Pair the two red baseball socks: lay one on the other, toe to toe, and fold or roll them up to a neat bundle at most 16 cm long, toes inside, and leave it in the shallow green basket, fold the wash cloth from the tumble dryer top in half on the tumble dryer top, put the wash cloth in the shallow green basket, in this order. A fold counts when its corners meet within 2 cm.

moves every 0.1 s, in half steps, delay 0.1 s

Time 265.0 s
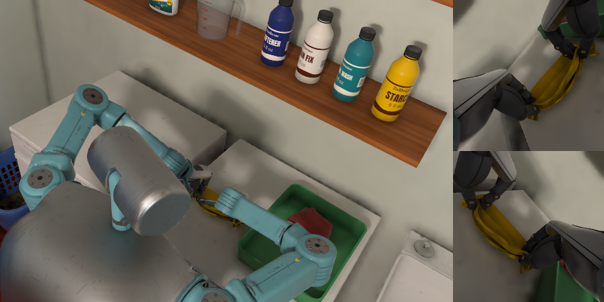C542 R547770471503600505545494589002t515535625i521551625m504552625e583710393 L518769492504600504427506432003t516469625i521452625m506450625e433695493

L502490504t503461482e496492500
L500500500500502500500m500513493e500500500
Rt504539481i497477488 Lt504460482e500500500
hold
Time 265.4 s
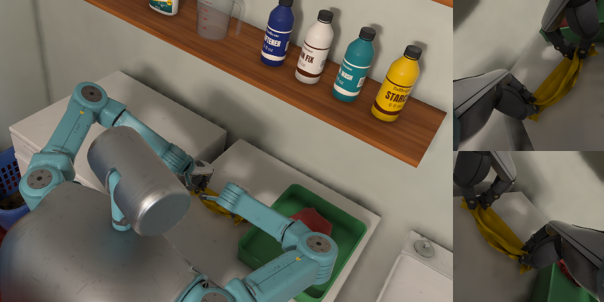C542 R547767472503600505545494589002t515534625i522551625m504552625e583708393 L518767493504600504427506432002t516469625i521452625m504452624e432693492

hold
Ri497476488m501488494 Lm499512493
Li496525486
hold
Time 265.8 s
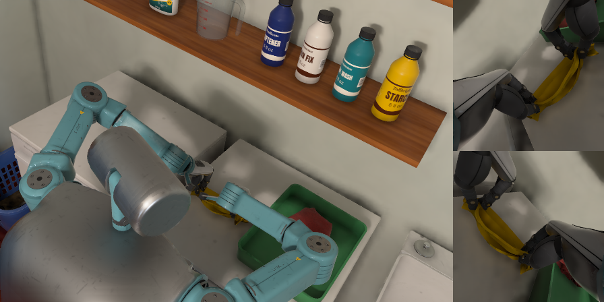C542 R547767472503600505545494589002t515534625i521550625m505552625e583708393 L518767493504600504427506432002t517469625i522452625m506452625e432693492

Ri497476487m500487493
hold
hold
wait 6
R509458500 L509458500
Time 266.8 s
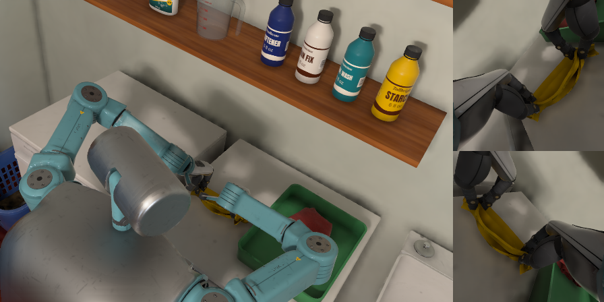C542 R547767472503600505545494589002t516534625i521550625m506552625e583708393 L518767493504600504427506432002t517468625i521451625m505451625e432693492

R519418497 L517418498
R525398496e515442481 L522400495e507440487
R527406492e514444479 L527408492e515442485
R542424486e520456466 L545424487e534454484
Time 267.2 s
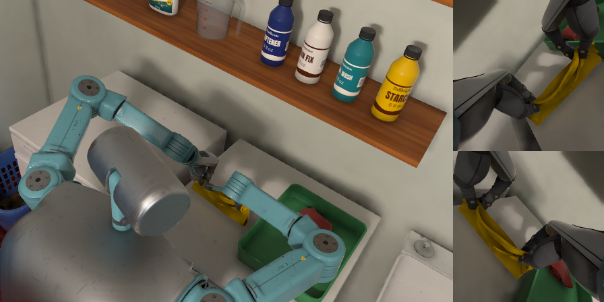C542 R550754471503600505545494589002t516534625i521550625m506552625e586701390 L521753493505600504427506432002t517468625i521451625m505451625e433685491

R562448476 L562446476e557474483
R582468467 L583468464e579484478
R595486457 L595486457500498500500e596494471
R602496454 L602496454e603502463
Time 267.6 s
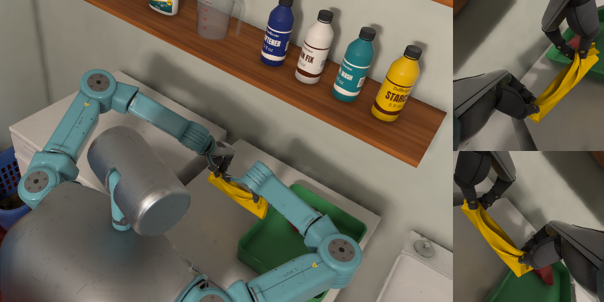C542 R563741466503600506545494589002t516534625i521550625m506552625e591694380 L534741488504600504427506432002t517468625i521451625m505451625e444678487

R604498453 L603498451e601506455
R604498453 L603498451
R604498453 L604498453
R604500453 L602500454
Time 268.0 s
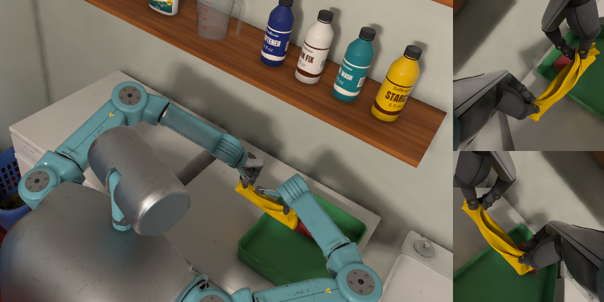C542 R585740457503600505545494589002t516534625i521550625m506552625e597696363 L556740478504600504427505431002t517468625i521451625m505451625e466679478

R600506453 L598504454e584556436
R585522456 L585520456e570574440
R567540459 L568542461e559578441
R547556461 L547558465e541570450
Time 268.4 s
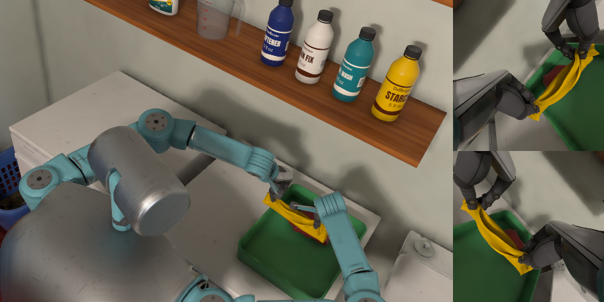C542 R605742447503600506545494589002t516534625i521550625m506552625e599698349 L576742468504600503427505432002t517468625i521451625m505452625e484690464

R530566463 L529570466e527566462
R509568466 L510570467e510558481
R493566465 L494566467e498548496
R481560465500498500500 L482562467e490548507
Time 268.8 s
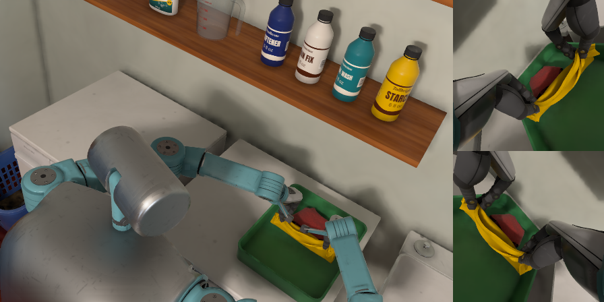C542 R612756439503600505545494589002t516534625i521550625m506552625e599703342 L583755460504600504427505432002t517468625i521451625m505452625e491704456

R475556466 L477558467e487548509
R476548468 L476548468
R477540469 L474540469
R476536468 L474536469e488536504
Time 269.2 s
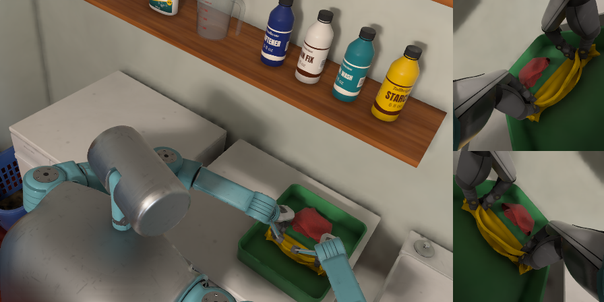C542 R607768431503600505545494589002t516534625i521550625m506552625e598707334 L578768452505600504427506432002t517468625i521451625m505452625e488714458

R477534469t504539481i497477488m498488494 L478532471t503462483i496525487e489536501
R484520479t502527489i498488494m498496497 L485520481t501473490i498513494m499502497
R493506490t500502497i500511500m499513500 L493508490t499497498i500489501m499484501
R497500495t500483499i500523500m502526501 L495500496t498515500i500472502m499470502
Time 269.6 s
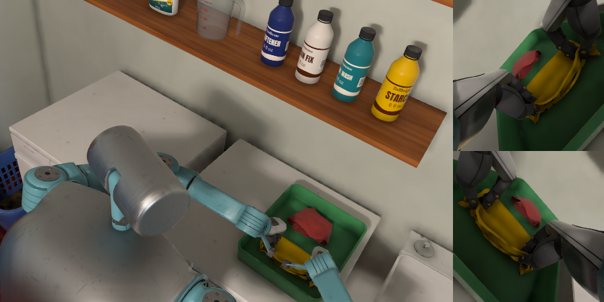C542 R603774426503600506545494589002t515534625i521550626m502551625e597708331 L575773447505600504427506432003t517469625i522451625m505451625e487719458

R497500495t501478500i502526500m501521500 L495500496t498520500i499475500m500475500
R495500496t500479500i501521499m501517499 L496500493t499519500i499478498m500483499
R495500496t500491500i500509499m500507499 L496500493t500507500i499492498m500495499
R495500496t500499500i500502500m500503500 L497498495
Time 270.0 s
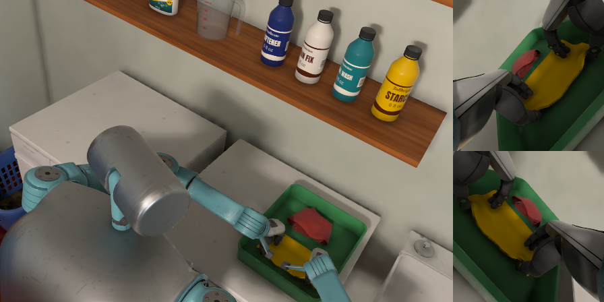C542 R602774424503600505545494589045t515517624i521577625m504576625e597708330 L574773446504600504427506432046t515484625i521424626m504423625e487719458

R497498495 L497498495t500499500i500501500
R496498493 L497498495
R496498493 L494500494
R495500496 L494500494
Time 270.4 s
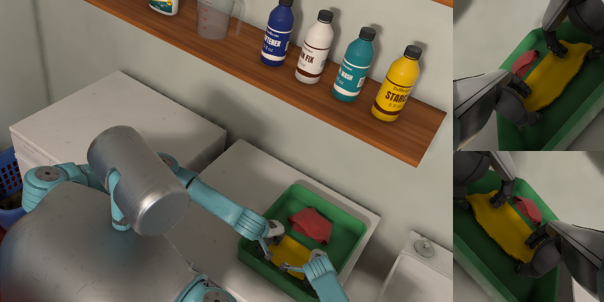C542 R602773423503600505545494589049t515515624i521579625m504579625e596707328 L573773445504600504427506432049t515485624i521421625m504421625e487719458

R495500496 L497500495
R495500496 L497500495
R497496495 L496494493
R497474495 L495472496
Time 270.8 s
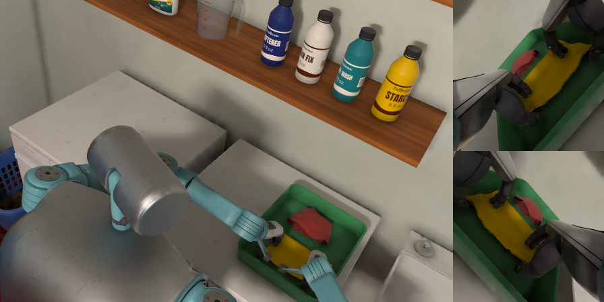C542 R601773422503600505545494589049t515515624i521579625m504579625e596707327 L572773444504600504427506432049t515485624i521422625m504421625e486720458

R495448496 L496448497
R495434498 L496434500
R493428504t500497500i500502500m500502500 L493430504t500503500i500497500m500497500e500460516
R492420514t500491500i500508500m500508500e504476507 L490422515t500508500i500491500m500492500e495454521
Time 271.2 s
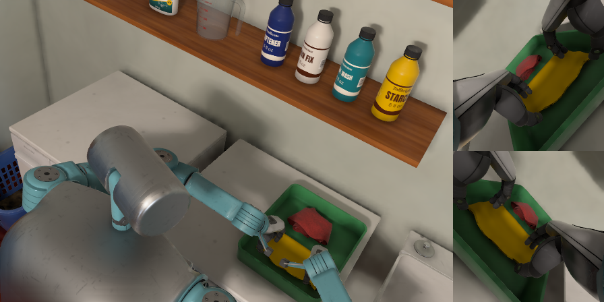C542 R600764421503600506545494589049t515515624i521579625m504579625e596705325 L571764443505600504427506432048t515485624i521422625m504421625e486716460

R487412523t500489500i500510500m500510500 L487412523t500510500i500490500m500490500e487438527
R483406532i500508500 L484406529t500508500e487424526
R483412532 L485412531e481418524
R491444521 L490444519e487444514
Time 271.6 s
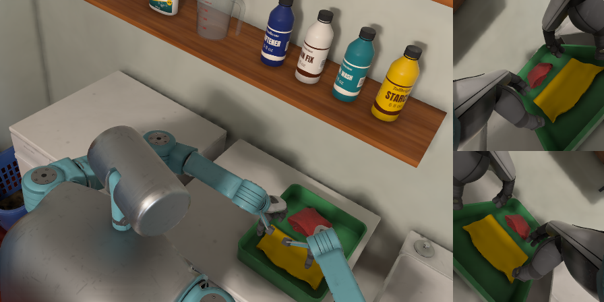C542 R597746426503600505545494589068t515506624i521588626m504588625e597700329 L568746447505600504427506432067t515494624i521412625m504412625e484703465

R497480506 L497480506
hold
hold
hold
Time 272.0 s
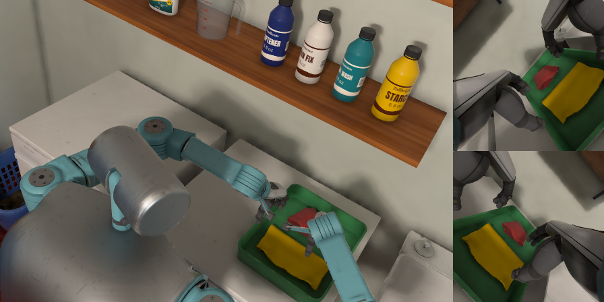C542 R596739428503600505545494589070t515504624i521589626m504589625e597698332 L567738450504600504427506432069t515496624i521411625m504411625e483696467

hold
hold
L500500500
hold
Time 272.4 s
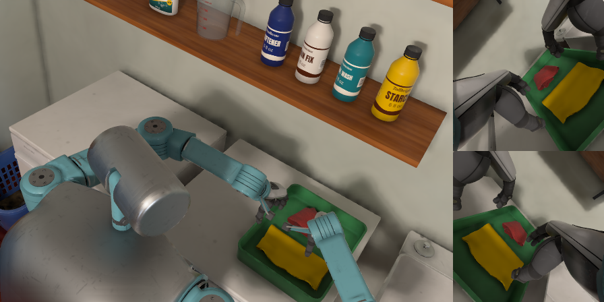C542 R596739428503600505545494589070t515504624i521589626m504589625e597698332 L567738450504600504427506432069t515496624i521411625m504411625e483696467

hold
hold
hold
hold
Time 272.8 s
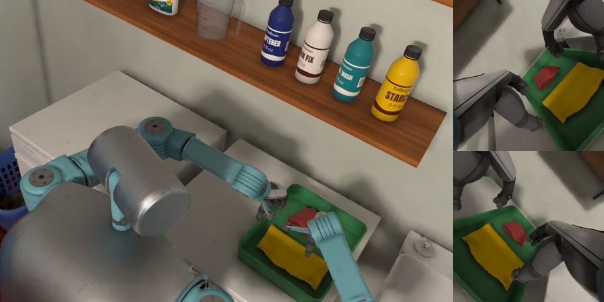C542 R596739428503600505545494589070t515504624i521589626m504589625e597698332 L567738450504600504427506432069t515496624i521411625m504411625e483696467

done
